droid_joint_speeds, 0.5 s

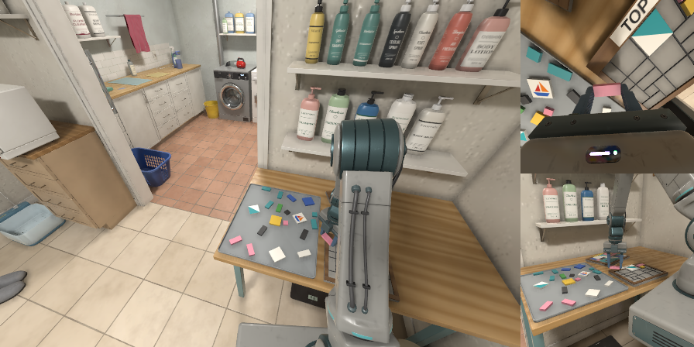R joints -2 32 -19 122 22 28 25, 473 -94 64, 1 1 -100, -84 -53 -1, 49. Torso joints 485. Base. Camera 9 154 748, 78 4 -62, 5 -100 0

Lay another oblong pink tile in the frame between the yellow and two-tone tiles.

[0.30, 0.15, -0.26, -0.12, 0.33, 0.11, 0.35, 0.58, 0.004, 0.000, 0.000, 0.000]
